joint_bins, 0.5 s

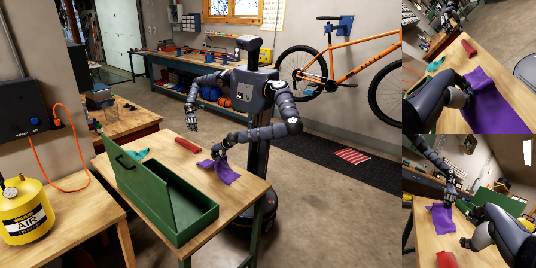R joints -24 73 -10 122 -27 21 89, 383 -203 168, 22 58 -78, 57 57 59, 46, tips 15 17 124, 21 77 125, 4 78 125, -13 78 122, -27 80 110. L joints 69 47 -93 100 103 -45 -52, 459 101 105, 0 -5 -100, 3 100 -5, 0, tips 16 -46 121, 20 -60 125, 4 -58 124, -13 -54 122, -28 -56 109. Torso joints 767. Base. Camera 1371 953 926, -59 -66 -46, -74 68 -2

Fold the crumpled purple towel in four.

128 128 128 128 128 128 128 123 128 128 128 128 128 128 128 128 128 128 128 128 128 128 128 141 132 135 140 130 116 143 0 128 128 128 128 128 128 128 128 128 128 128 128 128 128 128 128 128 128 128
